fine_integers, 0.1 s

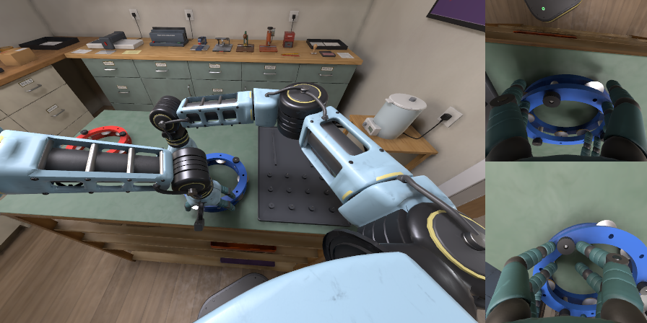R 509 -26 56, 1 0 -100, 31 -95 0, 28, tips 18 -22 131, 19 22 131, -19 22 131, -19 -22 131. L 368 -50 47, 20 -9 -98, 43 90 0, 112, tips 19 66 131, 19 -66 131, -19 -66 131, -19 66 131. Base. Head -26 49. Camera 121 -34 498, 59 -29 -76, -44 -90 0
50938,-2629,5589,31016,4883,98,2803,1818,-2236,13074,1857,2187,13090,-1857,2186,13069,-1857,-2179,13072,36822,-4952,4706,6496,28549,-713,11170,1857,6609,13105,1857,-6611,13103,-1857,-6598,13101,-1857,6574,13063,0,0,0,-4598,8561

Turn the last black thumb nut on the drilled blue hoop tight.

51789,-3621,5542,27442,15172,10,2805,1818,-2241,13071,1857,2205,13081,-1857,2165,13078,-1857,-2160,13081,36854,-4857,3763,6529,28743,-614,11170,1857,6609,13105,1857,-6611,13103,-1857,-4671,13615,-1857,4591,13592,-2,1,0,-4588,8557
